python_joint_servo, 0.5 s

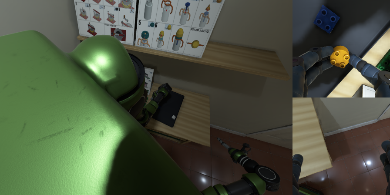R joints 12 6 98 49 -97 45, 597 -201 1054, 62 19 -76, 43 -89 13, 126, tips 0 -75 146, 12 74 147, -12 74 147. L joints 23 8 77 -33 -108 -57, 415 425 901, 0 0 -100, -86 50 0, 23, tips 0 20 145, 12 -21 146, -12 -20 146. Torso joints 815. Base. Head 58 59. Camera 69 58 1805, 27 44 -86, 85 -53 0
right.servo_j([0.208, 0.098, 1.717, 0.850, -1.685, 0.777])
right.gripper.move(0.126)
right.move_thumb(0.000, -0.075, 0.146)
right.move_index(0.012, 0.074, 0.147)
right.move_middle(-0.012, 0.074, 0.147)
left.servo_j([0.403, 0.140, 1.348, -0.574, -1.892, -1.000])
left.gripper.move(0.023)
left.move_thumb(0.000, 0.020, 0.145)
left.move_index(0.012, -0.021, 0.146)
left.move_middle(-0.012, -0.020, 0.146)
torso.move(0.815)
base.move(0.000, 0.000, 0.000)
head.move(1.017, 1.033)

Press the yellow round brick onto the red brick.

left.servo_j([0.408, 0.138, 1.375, -0.582, -1.912, -1.021])
left.gripper.move(0.008)
left.move_thumb(0.000, 0.012, 0.142)
left.move_index(0.012, -0.012, 0.143)
left.move_middle(-0.012, -0.013, 0.144)
